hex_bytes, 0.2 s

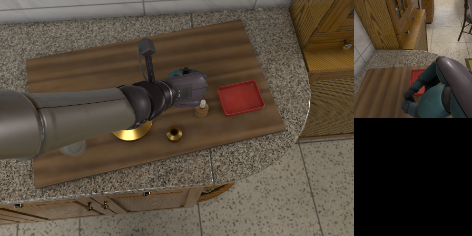R 37 637 386, 0 71 70, 100 1 -1, 3, tips 16 31 124, 16 54 126, 6 45 63, -10 42 56, -22 42 51. Camera 893, 2 92 39, 100 -2 0

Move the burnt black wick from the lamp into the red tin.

7D9A368D079976E86CFFF800800800800800800800800800800800800800800800
